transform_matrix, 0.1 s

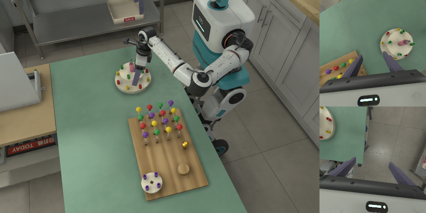R 370 -420 232, 0 0 -100, 0 -100 0, 128. L 523 121 194, 25 -8 -96, -32 -95 0, 79. Base. Camera 676 1048 1148, -18 -59 -79, -96 29 0
right matrix: 1.000 0.000 0.000 0.370 0.000 -1.000 0.001 -0.420 0.000 -0.001 -1.000 0.232; gripper: 0.128
left matrix: 0.914 -0.318 0.252 0.523 -0.306 -0.948 -0.084 0.121 0.266 0.000 -0.964 0.194; gripper: 0.079
base: 0.000 0.000 0.000

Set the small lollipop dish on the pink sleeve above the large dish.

right matrix: 1.000 0.000 0.000 0.370 0.000 -1.000 0.000 -0.420 0.000 0.000 -1.000 0.232
left matrix: 0.924 -0.284 0.255 0.526 -0.274 -0.959 -0.075 0.172 0.266 0.000 -0.964 0.187
